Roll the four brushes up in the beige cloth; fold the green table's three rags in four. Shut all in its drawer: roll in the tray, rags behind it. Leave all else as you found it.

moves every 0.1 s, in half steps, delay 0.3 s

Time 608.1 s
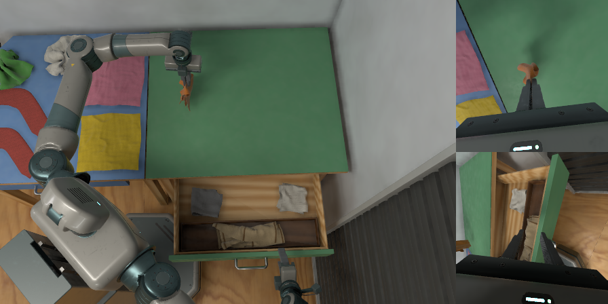C570 R548876283497577564505564423045e519783172 L460849442500600500600500493003e376795444

hold
hold
hold
hold
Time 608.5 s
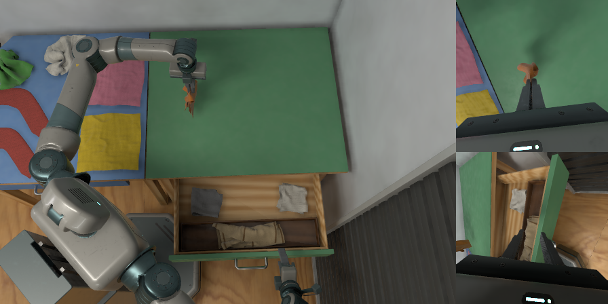C570 R548876283497577564505564424045e519783172 L462849439500600500600500494003e378795443

hold
hold
L496498501
hold
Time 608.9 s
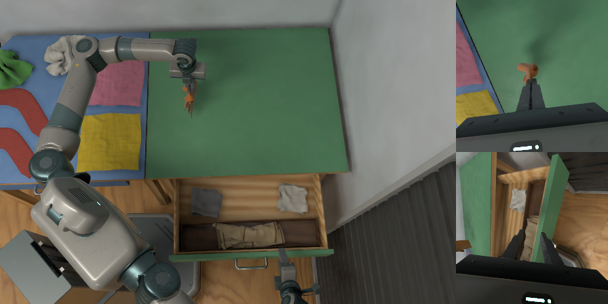C570 R548876283497577564505564424045e519783172 L462849439500600500600500494003e378795443

hold
hold
hold
hold
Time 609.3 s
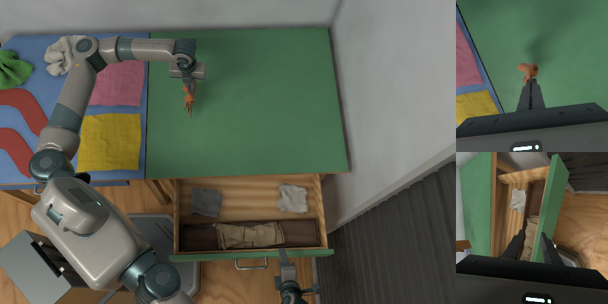C570 R548876283497577564505564424045e519783172 L462849439500600500600500494003e378795443

hold
hold
hold
hold
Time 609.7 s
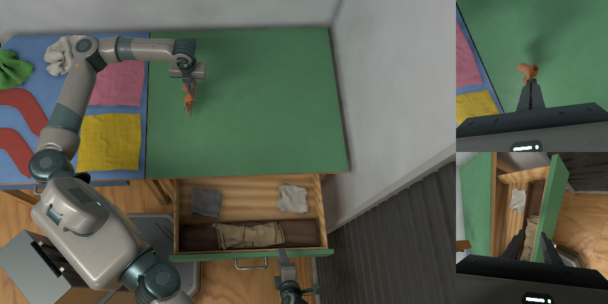C570 R548876283497577564505564424045e519783172 L462849439500600500600500494003e378795443

L514498467500498500500
L530496433500496500500
L544494406500496500500
L548492398500494500500
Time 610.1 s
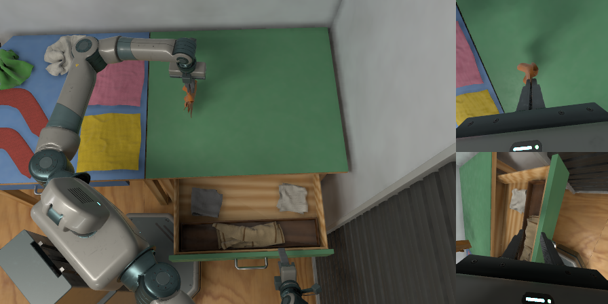C570 R548876283497577564505564424045e519783172 L462849439500600500600500494003e378795443

L547494396
L545494398499496498500e573498481
L544496399499496498500e572496480
L545496401499496498500
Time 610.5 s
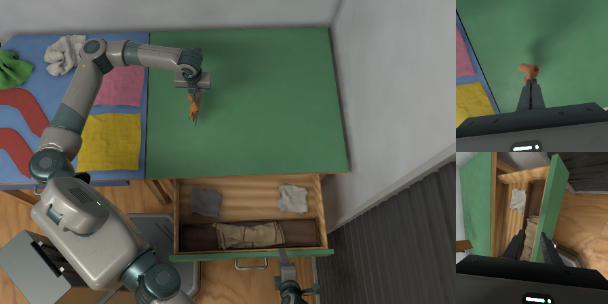C570 R548876283497577564505564423045e519783172 L470848422499600500600501497003e389796441

L549498400499496498500
L552498400e579478471
Re500508500 L552500400500498500500e584470464
L553500401500498500500e585474461
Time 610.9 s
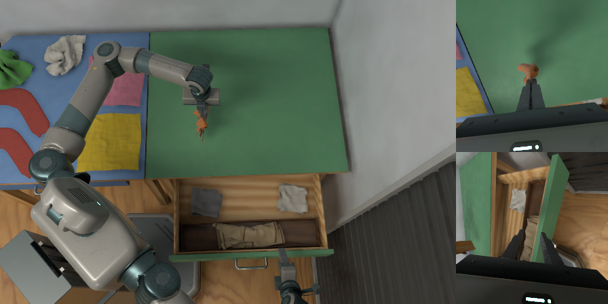C570 R548876283497577564505564423045e520783172 L478848406500600500600500499003e401795438

L553500401498496501500e591488453
L553500401
L549502402500498503500
L545502403500498503500
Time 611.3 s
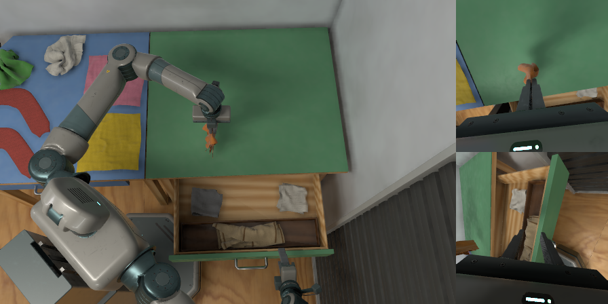C570 R548876283497577564505564424045e519783172 L488848389499600500600501501003e415791432

L534502407
L524504407500498503500
L514508408500496503500
L508516406498496504500
